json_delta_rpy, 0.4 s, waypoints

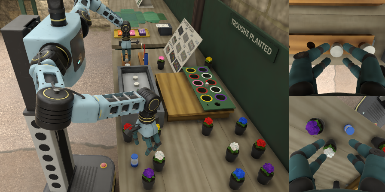R 422 -326 152, 0 0 -100, -62 79 1, 48, tips 19 -33 131, 19 32 131, -19 32 131, -19 -32 131. L 278 559 77, 1 0 -100, 15 -99 0, 26, tips 19 20 131, 19 -22 131, -19 -22 131, -19 21 131. Base. Camera 412 -983 862, 0 81 -59, 100 2 2

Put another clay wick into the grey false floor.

{"right": {"position": {"x": 0.1, "y": 0.2, "z": 0.0}, "grip": 0.44, "thumb": {"thumb_x": 0.0, "thumb_y": -0.2, "thumb_z": 0.0}, "index": {"index_x": 0.0, "index_y": 0.6, "index_z": 0.7}, "middle": {"middle_x": 0.0, "middle_y": 0.6, "middle_z": 0.7}, "ring": {"ring_x": 0.0, "ring_y": -0.5, "ring_z": 0.7}}, "left": {"position": {"x": 0.5, "y": 0.1, "z": -16.7}, "rotation": {"roll": 0.0, "pitch": -0.1, "yaw": -0.1}, "grip": 0.10, "thumb": {"thumb_x": 0.0, "thumb_y": -9.4, "thumb_z": 0.0}, "index": {"index_x": 0.0, "index_y": 6.0, "index_z": 0.0}, "middle": {"middle_x": 0.0, "middle_y": 6.2, "middle_z": 0.0}, "ring": {"ring_x": 0.0, "ring_y": -7.6, "ring_z": 0.0}}}
